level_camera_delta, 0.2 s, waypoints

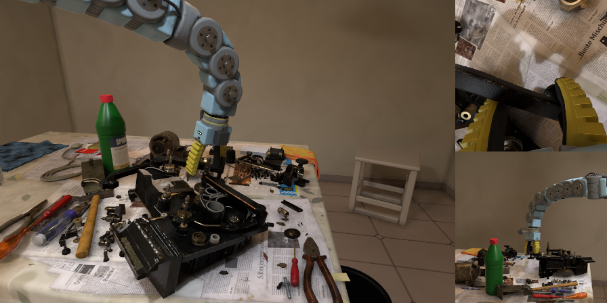R -64 287 683, -23 97 5, 77 15 62, 63. Base. Camera 380, 0 32 95, 100 0 0

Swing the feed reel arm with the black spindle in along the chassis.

R502501484496512500494 B500500500
